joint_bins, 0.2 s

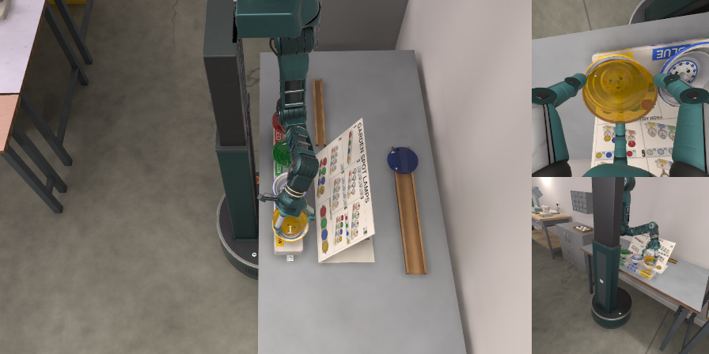R joints 83 -3 118 -27 -84 -140, 73 -323 169, 1 -1 -100, 60 80 0, 106, tips 0 -62 152, 53 31 153, -52 30 152. Torso joints 828. Base. Camera 37 -1014 1741, -3 47 -88, 100 1 -3

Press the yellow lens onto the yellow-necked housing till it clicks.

128 127 128 128 129 128 158 128 128 128 128 128 128 128 128 128 128 128 128 128
